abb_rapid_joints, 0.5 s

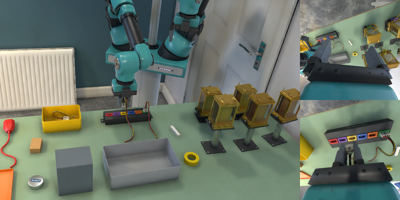R joints -25 60 71 -21 60 9, 728 23 92, 0 0 -100, -47 88 0, 20. L joints -19 16 103 -20 69 27, 540 217 333, 0 0 -100, 0 100 0, 94. Camera 1830 286 895, -82 -11 -57, -20 97 10
T_ROB_R: MoveAbsJ [-24.5,60.0,71.0,-21.3,59.7,9.3], vmax, fine, tool0;
T_ROB_R: g_MoveTo 19.9;
T_ROB_L: MoveAbsJ [-18.8,16.3,102.7,-20.3,68.9,27.5], vmax, fine, tool0;
T_ROB_L: g_MoveTo 94.0;

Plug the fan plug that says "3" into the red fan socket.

T_ROB_R: MoveAbsJ [-19.9,61.6,68.7,-22.3,59.2,5.2], vmax, fine, tool0;
T_ROB_R: g_MoveTo 0.0;
